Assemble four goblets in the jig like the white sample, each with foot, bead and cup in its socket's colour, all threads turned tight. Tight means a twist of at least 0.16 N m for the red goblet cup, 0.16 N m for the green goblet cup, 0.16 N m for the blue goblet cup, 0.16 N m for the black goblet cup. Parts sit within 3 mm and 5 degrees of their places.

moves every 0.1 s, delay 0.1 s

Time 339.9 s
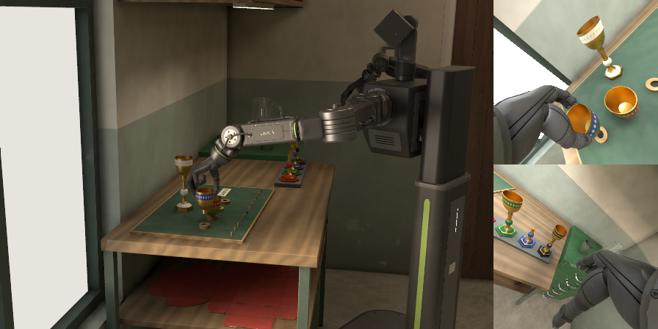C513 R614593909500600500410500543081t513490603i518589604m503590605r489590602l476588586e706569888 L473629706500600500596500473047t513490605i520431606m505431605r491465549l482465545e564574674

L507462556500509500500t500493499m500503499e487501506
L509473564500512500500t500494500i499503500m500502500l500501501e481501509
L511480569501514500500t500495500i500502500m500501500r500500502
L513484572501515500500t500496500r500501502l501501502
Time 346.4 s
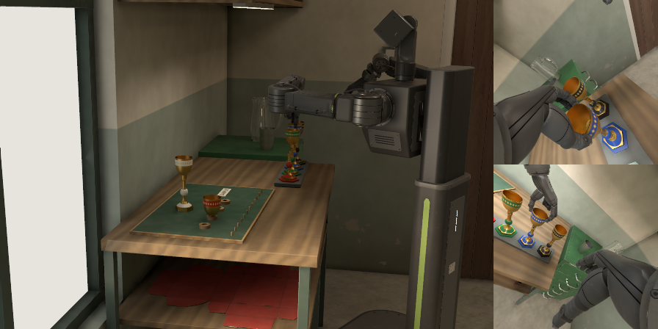C513 R614593909500600500410500543081t513490603i518589604m503590605r489590602l476588586e706569888 L551612885500600500498500400048t513491605i520430606m505431605r491466550l482466546e532572789

hold
hold
hold
hold
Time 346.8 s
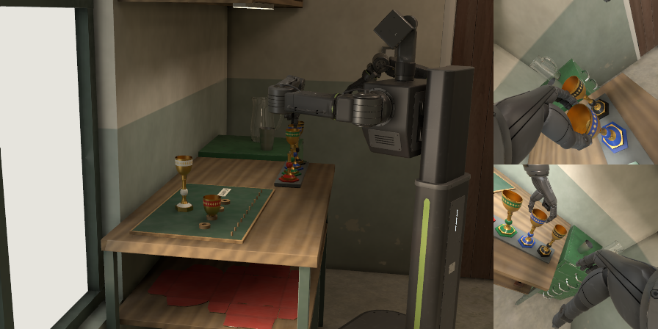C513 R614593909500600500410500543081t513490603i518589604m503590605r489590602l476588586e706569888 L551612885500600500498500400048t513491605i520430606m505431605r491466550l482466546e532572789

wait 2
L500500498t501497500i500502500m500501500
Lt501500500i500501500m500501500
Lt500501500i500499500m500499500
L500500499t499502500i500498500m500498500
Lt499502500i500497500m500497500
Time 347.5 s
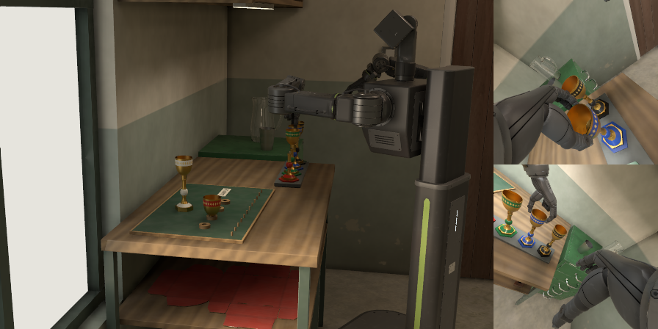C513 R614593909500600500410500543081t513490603i518589604m503590605r489590602l476588586e706569888 L551613885500600500498500400050t513493605i520430606m505430606r491466550l482466546e532573788

Lt499503500i500497500m500497500
Lt500504500i500496500m500495500r500500502l500500501
Lt500503500r500501503
L501499498m500498500r500501504l500500501
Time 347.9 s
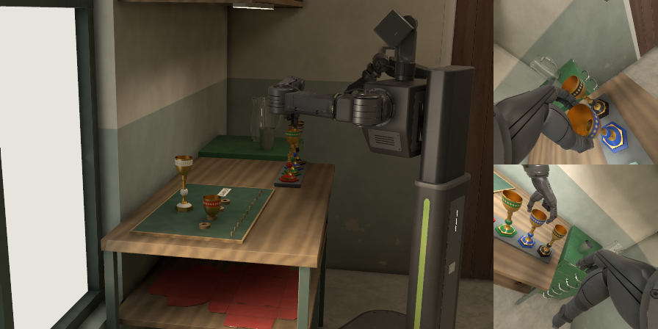C513 R614593909500600500410500543081t513490603i518589604m503590605r489590602l476588586e706569888 L551613885500600500498500400058t513496605i520425606m505425606r491466551l481466546e532573789

Ll500500501
hold
Lr500500501l501500501
Ll501500501
Ll500500501
Ll500500501
Ll500500501
L500498499
L500490498
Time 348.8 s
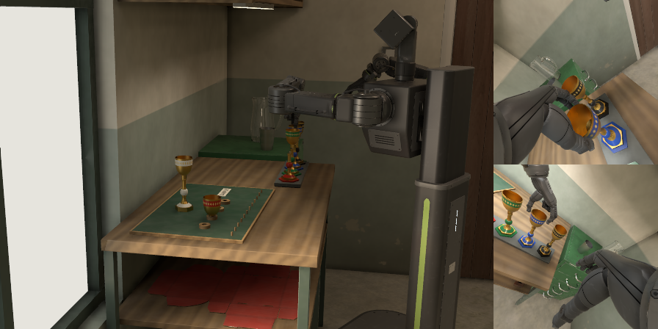C513 R614593909500600500410500543081t513490603i518589604m503590605r489590602l476588586e706569888 L551613885500600500498500400061t512497605i520425606m505424606r491467555l482466549e532573789

L500482497
L498476492
L494475486t500504500i499496500m500496500
L489480474501497500500
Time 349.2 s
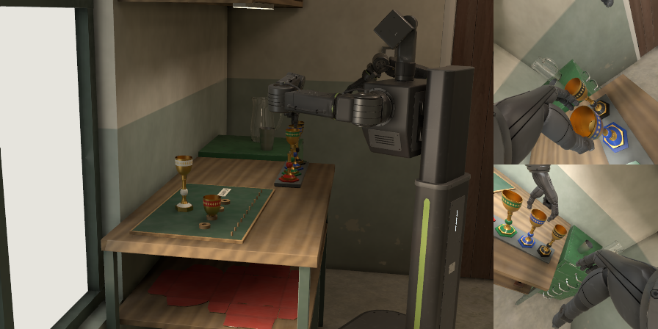C513 R614593909500600500410500543081t513490603i518589604m503590605r489590602l476588586e706569888 L551609884500600500498500400061t513497605i520425606m505424606r491467555l482466549e532571788

L483489461500494500500
L478496449500490500500e476494452
L473500440500486500500
L471504435500484500500
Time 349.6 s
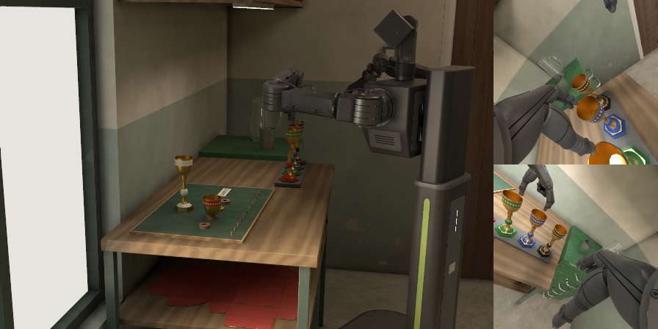C513 R614593909500600500410500543081t513490603i518589604m503590605r489590602l476588586e706569888 L547604875500600500503500400068t512501605i520421606m506421606r491467555l482466549e526569779

L471507433499483500500
L471510432499483499500
L471512433499483499500
L471513432499483499500e494506434
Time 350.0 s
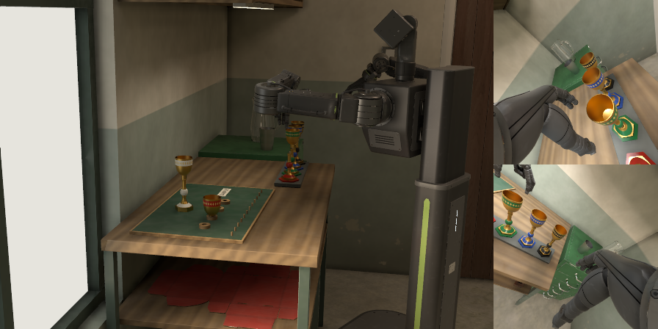C513 R614593909500600500410500543081t513490603i518589604m503590605r489590602l476588586e706569888 L537606854499600501521501402068t512501605i520421606m506420606r491467555l482466549e520569759

L471513433499483500500e499503436
L471513433499483500500
L471514433499483500500
L471513433499483500500
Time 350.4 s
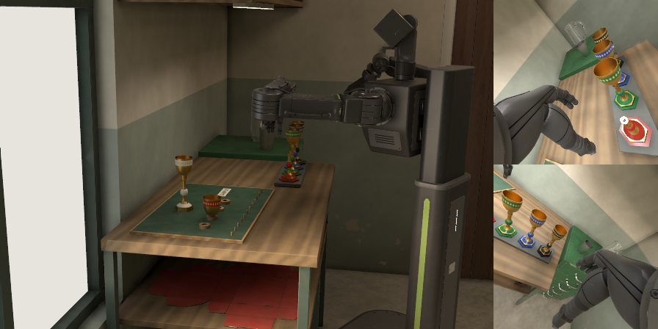C513 R614593909500600500410500543081t513490603i518589604m503590605r489590602l476588586e706569888 L528610834500600501538501408068t512501605i520421606m506420606r491467555l482466549e518571738

L471514433499483499500
L471514433499483499500
L471514433499483500500
L471513433499482500500
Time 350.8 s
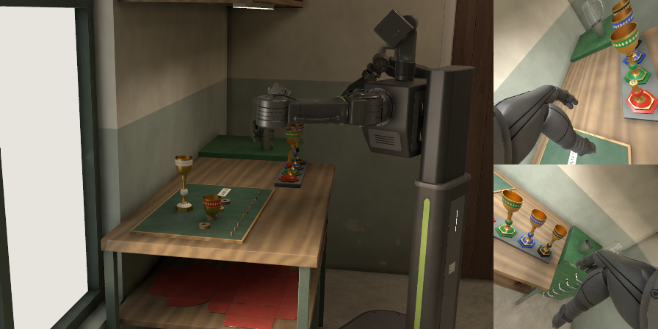C513 R614593909500600500410500543081t513490603i518589604m503590605r489590602l476588586e706569888 L518614813500600501555501416068t512501605i520421606m506420606r491467555l482466549e523573718

L471513433499482500500
L471513433500483500500
L471513433500483500500
L471513434499483500500
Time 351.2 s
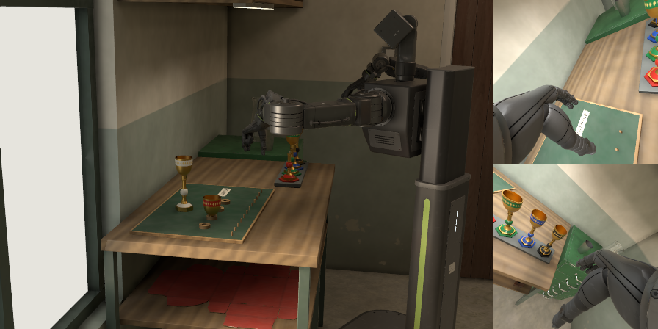C513 R614593909500600500410500543081t513490603i518589604m503590605r489590602l476588586e706569888 L509619792500600501570500428068t512501605i520421606m506420606r491467555l482466549e532574699

L472513434499483500500
L472513434499483500500
L472513434500483500500e534499471
L472513434500483500500e531499475
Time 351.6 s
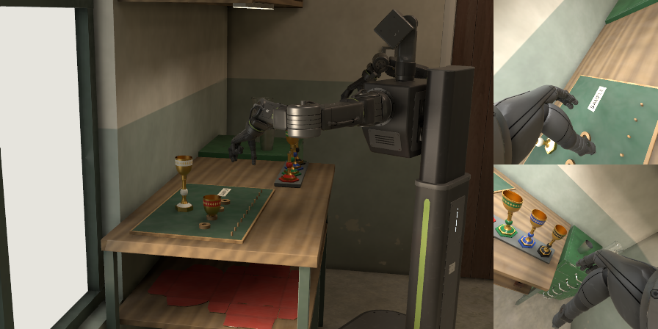C513 R614593909500600500410500543081t513490603i518589604m503590605r489590602l476588586e706569888 L499623772500600501582500442068t512501605i520421606m506420606r491467555l482466549e544574687

L471512434499483500500e528500479
L471512434499483501500e525499483
L472513434499483501500e522499486
L472513435500483501500e519499489
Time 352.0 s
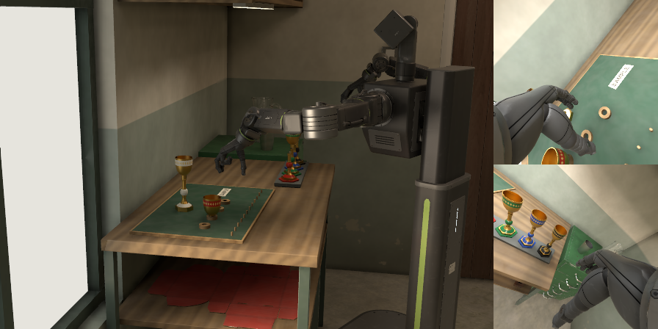C513 R614593909500600500410500543081t513490603i518589604m503590605r489590602l476588586e706569888 L490627751500600500591500458068t512501605i520421606m506420606r491467555l482466549e554573679

L473513437500484500500e515499492
L476513443500488500500e511499494
L480513451499492500500e507500496
L484512462
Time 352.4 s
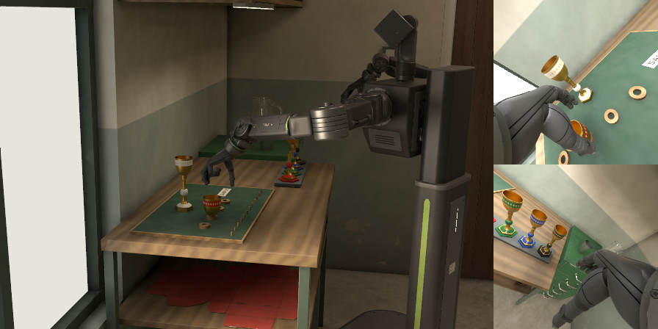C513 R614593909500600500410500543081t513490603i518589604m503590605r489590602l476588586e706569888 L481631731500600501597500475068t512501605i520421606m506420606r491467555l482466549e559573676

L489510472
L493507483
L497503491
hold
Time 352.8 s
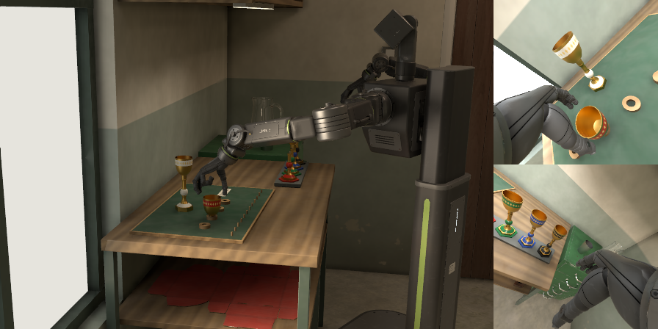C513 R614593909500600500410500543081t513490603i518589604m503590605r489590602l476588586e706569888 L476635721501600500598499478068t512501605i520421606m506420606r491467555l482466549e560573676

L501499499
hold
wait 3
L502499501
hold
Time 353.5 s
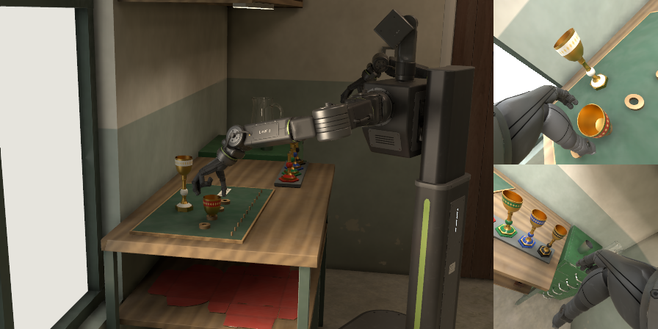C513 R614593909500600500410500543081t513490603i518589604m503590605r489590602l476588586e706569888 L476635720500600500598500478068t512501605i520421606m506420606r491467555l482466549e560573676

hold
hold
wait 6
L502505504
L502510508
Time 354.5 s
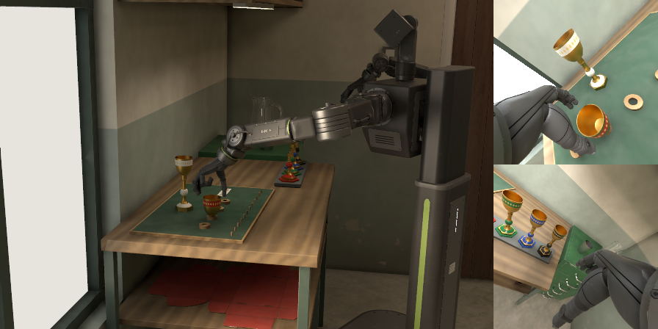C513 R614593909500600500410500543081t513490603i518589604m503590605r489590602l476588586e706569888 L476635720500600500598500478068t512501605i520421606m506420606r491467555l482466549e560573676

L503514509
L502514507t500498500i500501500m500502500l501501501
L502511504t500497501
L501508502t500488501i500505501m500506500r500499498l500500499
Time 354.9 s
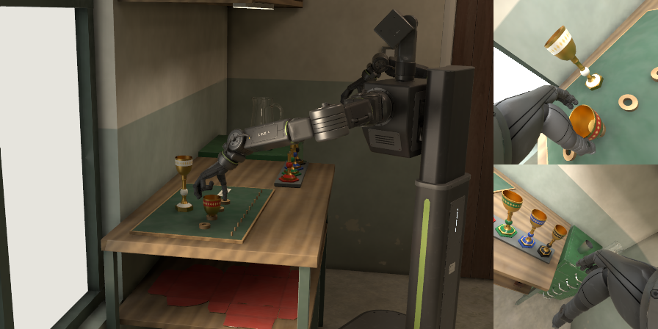C513 R614593909500600500410500543081t513490603i518589604m503590605r489590602l476588586e706569888 L477640723500600500598500478067t513500605i519421606m505421606r491467555l482467550e558573676

L501505500t500499500i501500500m500501500r500499500l500500501
Lt500493500i500503500m500504499r500500499l500500499
Lt500505499i500498499m500498500r500500501l500500501
L501499500t500499500i499500500m500504500
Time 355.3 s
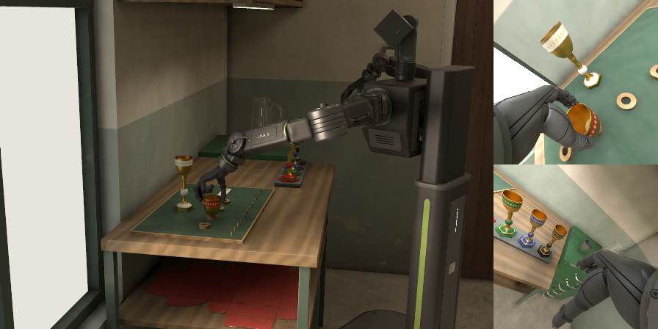C513 R614593909500600500410500543081t513490603i518589604m503590605r489590602l476588586e706569888 L477641723500600500598500478057t513494605i520424606m505425605r491466554l482467549e558573677

Lt501487499i500506500m500509499r500500499l500500499
Lt500499500i500504500m500505500r500500501l501500500
Lt500500499m500502500r500500501
Lt500506499i500503499m500500501l500500501
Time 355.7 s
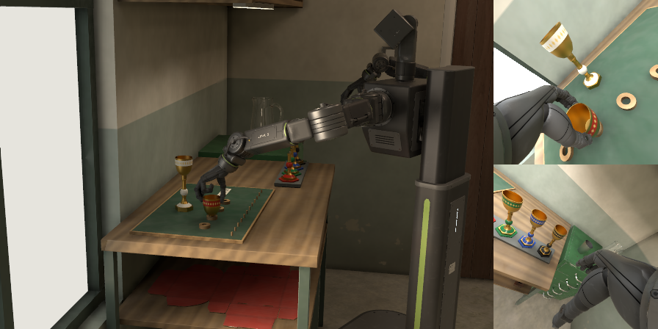C513 R614593909500600500410500543081t513490603i518589604m503590605r489590602l476588586e706569888 L477641723500600500598500478049t513490605i520428606m505429605r491466555l482467549e558573677

hold
Lt500495500i500501500m500503500
Lt501480498i500506500m500510498r500500498l500500498
Lt500498500i500501500m500501499r500500499l501500500
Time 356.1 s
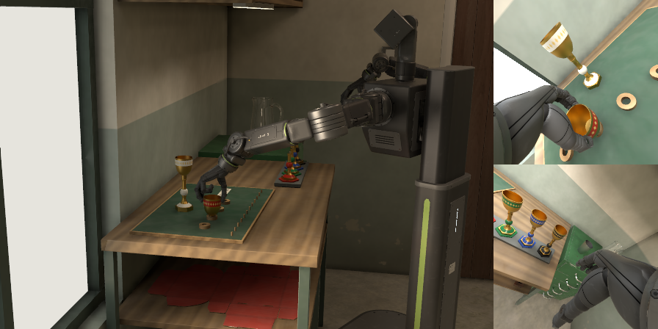C513 R614593909500600500410500543081t513490603i518589604m503590605r489590602l476588586e706569888 L477641723500600500598500478050t513492605i520430605m505431606r491466556l482467550e558573677

Lt500495500i500504500m500505499
Lt500487499i500507500m500508499r500500498l500500499
Lt500484498i500508499m500509498l500500498
Lt500488499i500505500m500506499
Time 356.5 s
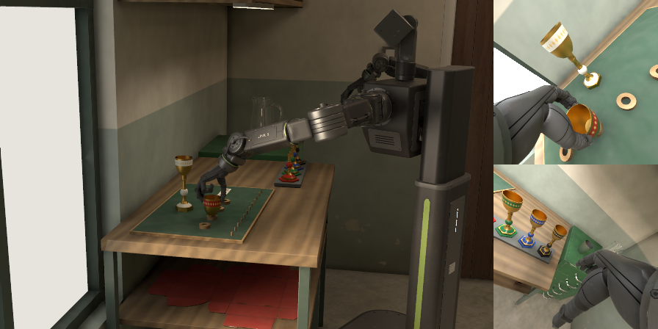C513 R614593909500600500410500543081t513490603i518589604m503590605r489590602l476588586e706569888 L477641723500600500598500478047t513491605i520432605m506432605r492466554l482467549e558573677

Lt500492499i500503500m499504499r500500498l501499498
Lt501494500i500502500m499503500r500500498
Lt501496500i500502500m500503500r500500498l500500498
Lt500497500i500501500m500502500r500499498l500500498
L501494500t500498500r500499500l500500499
L501485500t500497500l500500501
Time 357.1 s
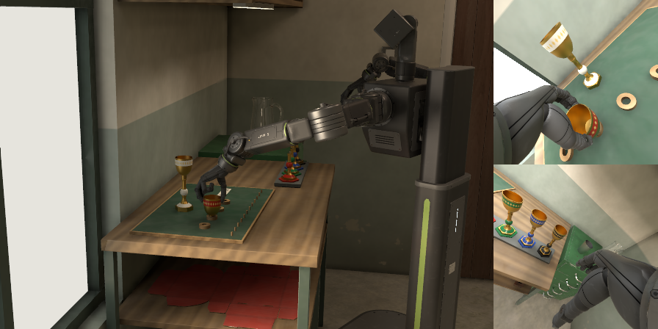C513 R614593909500600500410500543081t513490603i518589604m503590605r489590602l476588586e706569888 L477641723500600500598500478048t513492605i520431605m505431606r492466550l482466546e558573677

L502474503t500496500
L503464509t500494500i499502500m500503499
L506459522500503500500t500493500r500500499l500500499
L509461538500507500500i500503500m500504499
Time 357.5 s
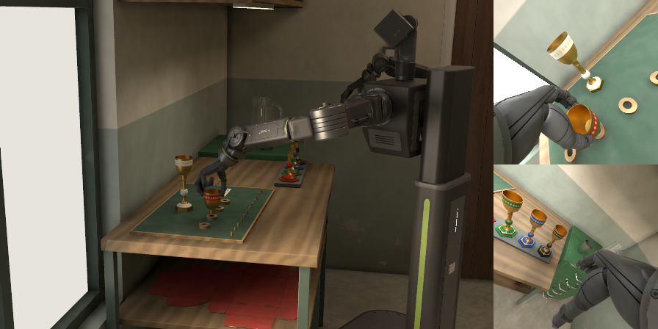C513 R614593909500600500410500543081t513490603i518589604m503590605r489590602l476588586e706569888 L477635724500600500598500478049t513492605i520431605m505431606r492465551l482466546e559573676

L514468553500512500500
L517476563500515500500r500499499
L520483569500517500500l501499499
L523487570501519500500
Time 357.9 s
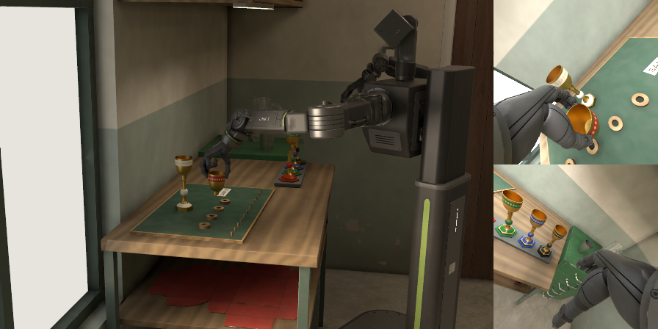C513 R614593909500600500410500543081t513490603i518589604m503590605r489590602l476588586e706569888 L480624738500600500595500468048t513492605i520431605m505431605r492465550l482466545e556572678

L525489570501519500500
L527490569501519500500
L529489569500519500500
L531489569500519500500
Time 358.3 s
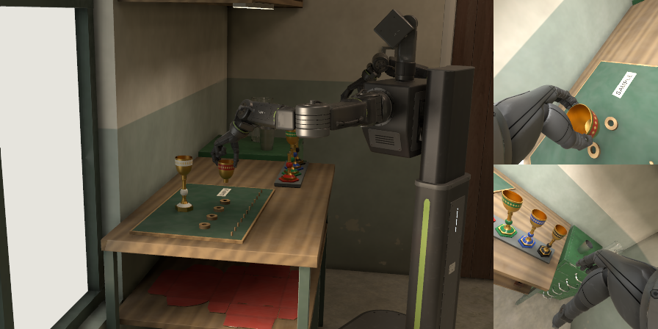C513 R614593909500600500410500543081t513490603i518589604m503590605r489590602l476588586e706569888 L487621761500600500587500450048t513492605i520431605m505431605r492464550l482466545e547573684

L533489568500519500500
L535490567501519500500
Re499500500 L537490565501519500500e469500539
L539489564501520500500e470498542
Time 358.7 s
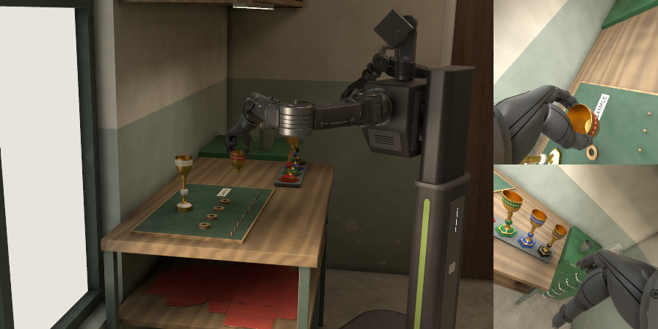C513 R614593909500600500410500543081t513490603i518589604m503590605r489590602l476588586e706569888 L497618782500600499574500433048t513492605i520431605m505431605r492464550l482466545e536574694

L541489562500520500500e471496545
L543489562500519500500e473497548
L545489560501519500500e475497551
L546489559501519500500e478495554
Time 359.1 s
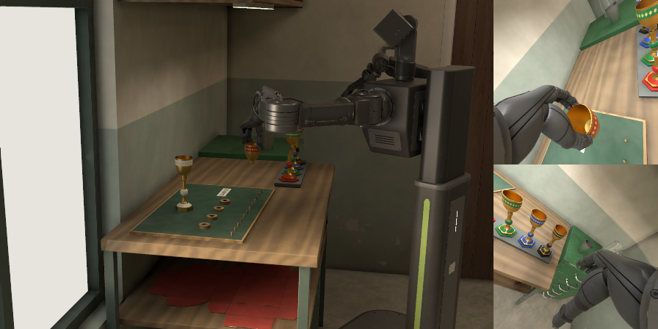C513 R614593909500600500410500543081t513490603i518589604m503590605r489590602l476588586e706569888 L510615803500600499558500419048t513492605i520431605m505431605r492464550l482466545e527574708

L547489557501519500500
L548490556500519500500
L547490551500517499500
L543491545501514499500
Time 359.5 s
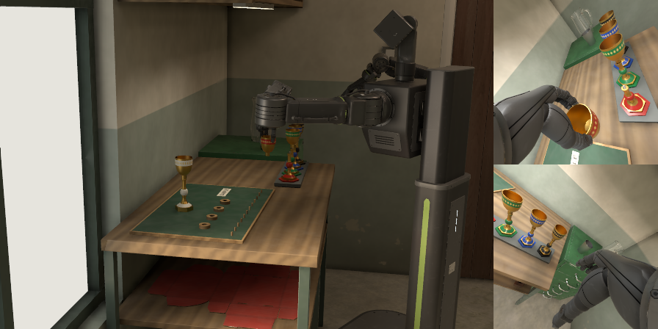C513 R614593909500600500410500543081t513490603i518589604m503590605r489590602l476588586e706569888 L523612819499600500543500410048t513492605i520431605m505431605r492464550l482466545e520572726

L536493536501509499500
L529494528501505500500
L520495518
L512497510
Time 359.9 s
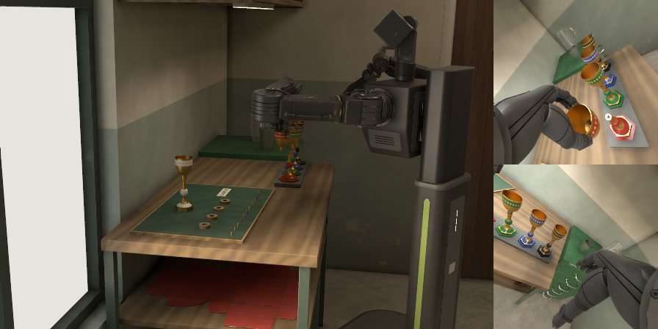C513 R614593909500600500410500543081t513490603i518589604m503590605r489590602l476588586e706569888 L536610834500600499529499404048t513492605i520431605m505431605r492464550l482466545e518571741

L505498503
hold
hold
hold
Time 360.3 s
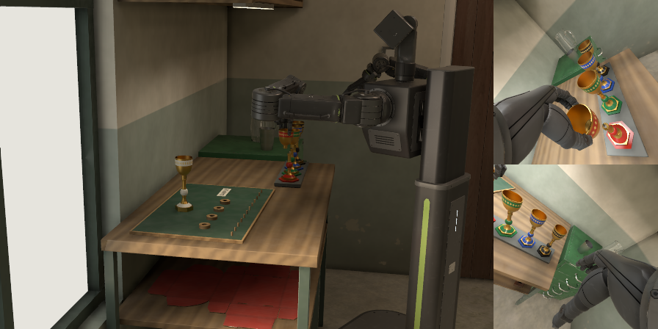C513 R614593909500600500410500543081t513490603i518589604m503590605r489590602l476588586e706569888 L540609837500600500528500404048t513492605i520431605m505431605r492464550l482466545e518571745

hold
L500500498
hold
hold
L500499498
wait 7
L507501501
L513502502
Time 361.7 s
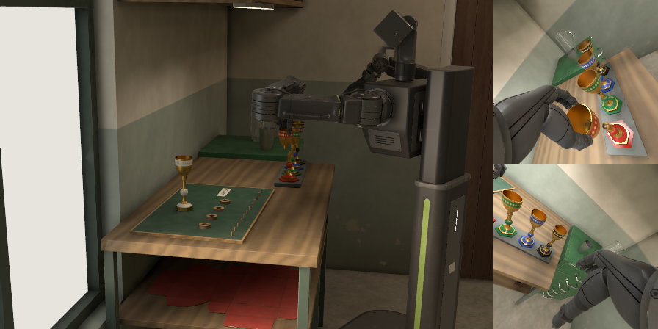C513 R614593909500600500410500543081t513490603i518589604m503590605r489590602l476588586e706569888 L539609837500600500528500404048t513492605i520431605m505431605r492464550l482466545e518571744

L515503503
L511503502
L506503501
L503503499e500497501
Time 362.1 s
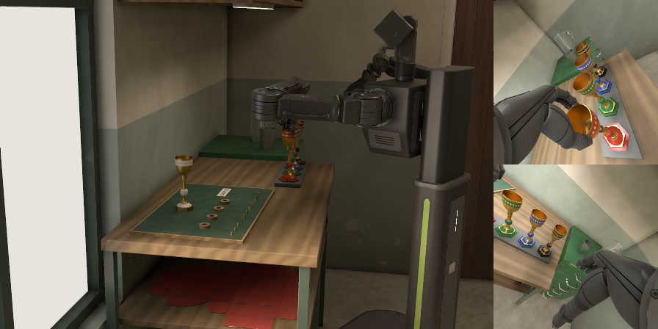C513 R614593909500600500410500543081t513490603i518589604m503590605r489590602l476588586e706569888 L543610838500600500528500404048t513492605i520431605m505431605r492464550l482466545e518571747

L501503499e500500501
L500503499
L500505499
L500505499
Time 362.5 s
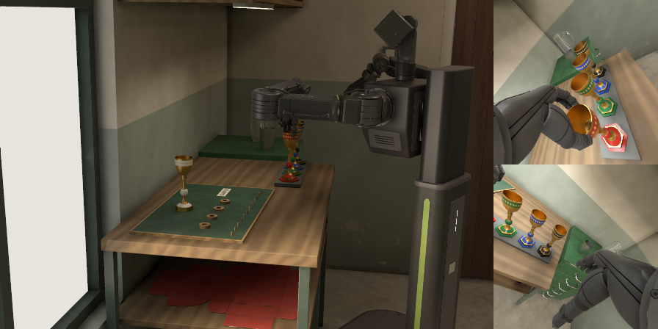C513 R614593909500600500410500543081t513490603i518589604m503590605r489590602l476588586e706569888 L544611838500600500528500404048t513492605i520431605m505431605r492464550l482466545e518571747

hold
L501502498
hold
hold
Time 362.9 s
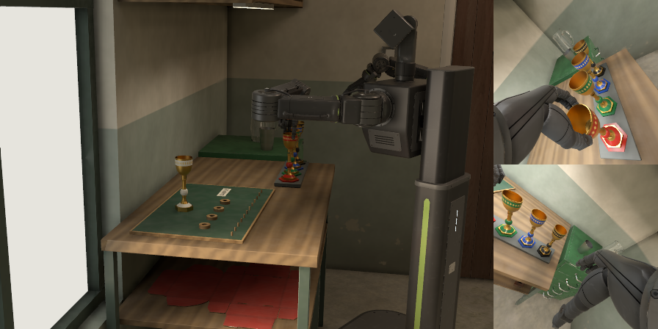C513 R614593909500600500410500543081t513490603i518589604m503590605r489590602l476588586e706569888 L544613838500600500528500404048t513492605i520431605m505431605r492464550l482466545e518572747

L500499499
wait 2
Lt500497500i499502500m500502500
L500500499t500499500i500501500m500501500
Lt500501500i500499500m500499500
Lt500502500i500498500m500498500
Lt500502500i500497500m500497500
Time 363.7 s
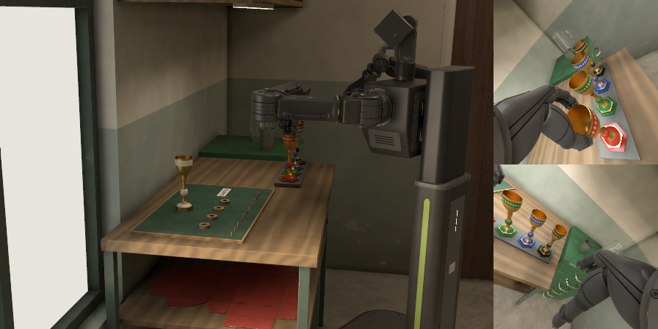C513 R614593909500600500410500543081t513490603i518589604m503590605r489590602l476588586e706569888 L544613838500600500528500404050t513493605i520430606m505430606r492464550l482466545e518572747

Lt500503500i500497500m500497500
Lt500503500i500496500m500495500r500500502l500500501
hold
Li500498500l501502503
Lr500500502
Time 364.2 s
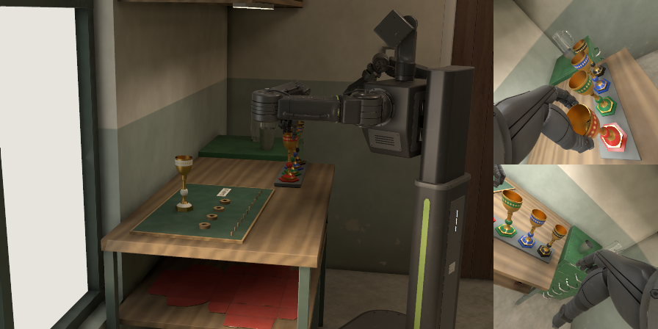C513 R614593909500600500410500543081t513490603i518589604m503590605r489590602l476588586e706569888 L544613838500600500528500404058t513496605i520426606m506425606r492464551l482466545e518572747

Ll500501503
Lr500500502
hold
Ll500500501
Lr500501501l500500501
hold
L501499498
R500496499e499495500 L501496498r500501501e500495500
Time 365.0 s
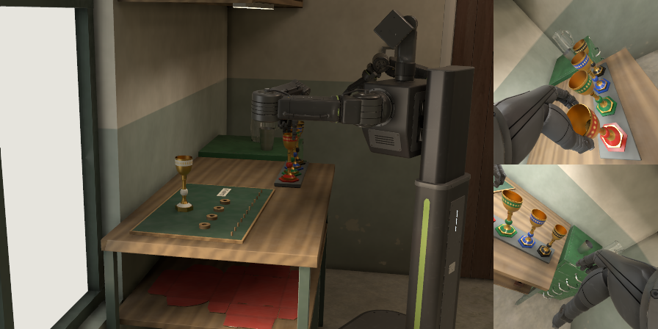C513 R614593909500600500410500543081t513490603i518589604m503590605r489590602l476588586e706569888 L544613838500600500528500404060t513497605i520425606m506424606r492465554l482467550e518572747

R500490499e499489500 L500490498e500489500
R500482499e499481500 L500482499e500482500
R501474498e499476501 L500475499e500477500
R501468498e498472501 L500469499e500473500
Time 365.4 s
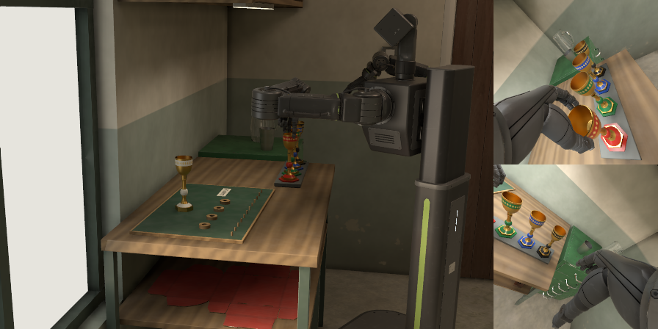C513 R614591909500600500410500543081t513490603i518589604m503590605r489590602l476588586e706567888 L544611838500600500528500404060t513497605i520425606m506424606r492466555l482467550e518570747

R501468498e499472501 L501469499e500472500
R500470499e499471501 L501470499e500472500
R500472499e499471501 L501472499e500473500
R500472499e499471500 L500472499e500472500
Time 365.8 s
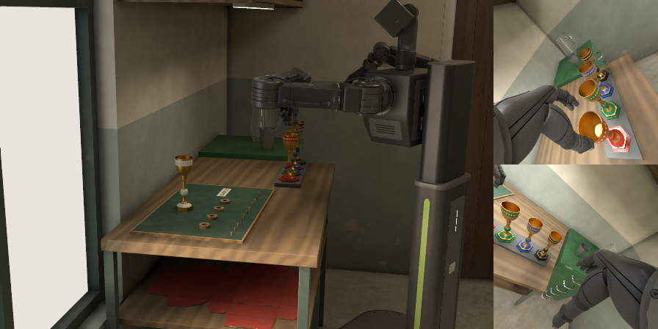C513 R614582909500600500410500543081t513490603i518589604m503590605r489590602l476588586e706558888 L544602838500600500528500404060t513497605i520425606m506424606r492466555l482467550e518561747

R500473498e499472500 L500473498e500474500
R501474498e499474500 L500474498e500475500
R501475498e499475500 L500475498e500476500
R501475499e499476501 L500476499e500477500
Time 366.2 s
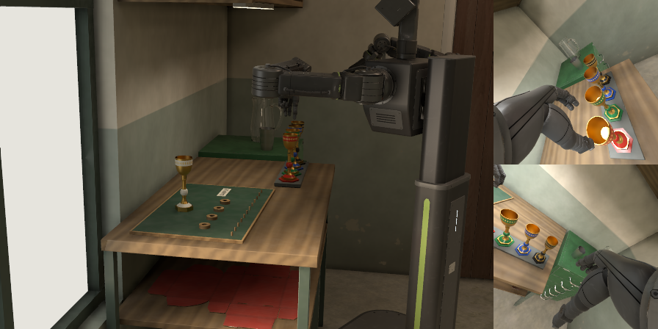C513 R614573909500600500410500543081t513490603i518589604m503590605r489590602l476588586e706550888 L544593838500600500528500404060t513497605i520425606m506424606r492466555l482467550e518553747

R500476499e499476501 L500477499e500477500
R500476499e499475501 L500476499e500477500
R500475499e499474501 L501475499e500475500
R500473498e499473500 L501473498e500475500
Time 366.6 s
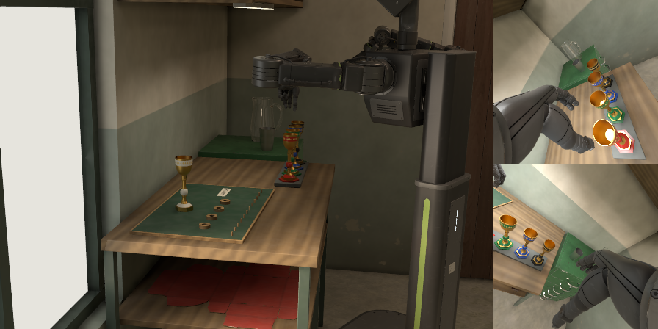C513 R614565909500600500410500543081t513490603i518589604m503590605r489590602l476588586e706542888 L544585838500600500528500404060t513497605i520425606m506424606r492466555l482467550e518545747

R501475498e500474500 L501475498e500476500
R501476498e500474500 L500477498e500476500
R500481498e501476500 L500481499e500478500
R500487499
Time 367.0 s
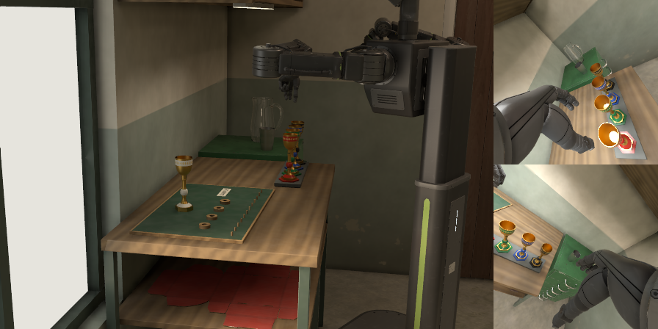C513 R614557909500600500410500543081t513490603i518589604m503590605r489590602l476588586e706534888 L544577838500600500528500404060t513497605i520425606m506424606r492466555l482467550e518537747

hold
hold
L500498499
hold
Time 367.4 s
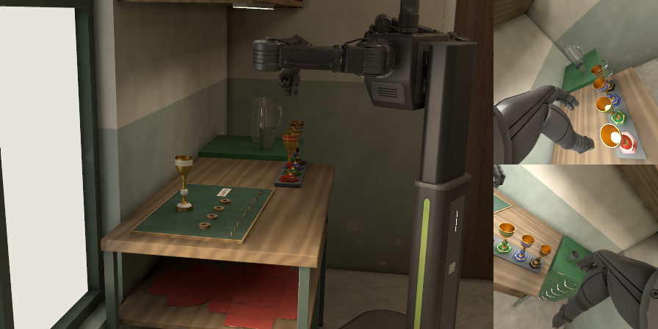C513 R614554909500600500410500543081t513490603i518589604m503590605r489590602l476588586e706531888 L544574838500600500528500404060t513497605i520425606m506424606r492466555l482467550e518534747

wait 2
B500499500
B502492500
B506482500
R502500501 B510470500
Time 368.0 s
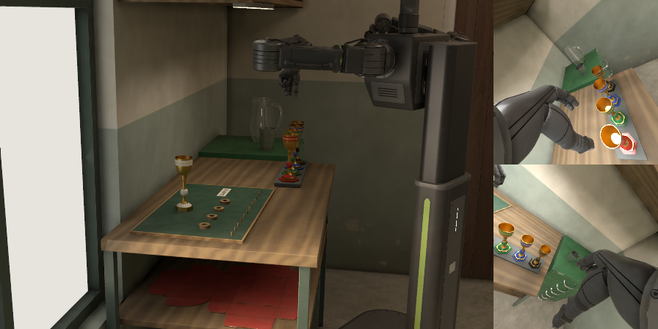C513 R614554909500600500410500543081t513490603i518589604m503590605r489590602l476588586e707531889 L544574839500600500528500404060t513497605i520425606m506424606r492466555l482467550e519533748

B514459499
B517450499
B519444500
B519440500
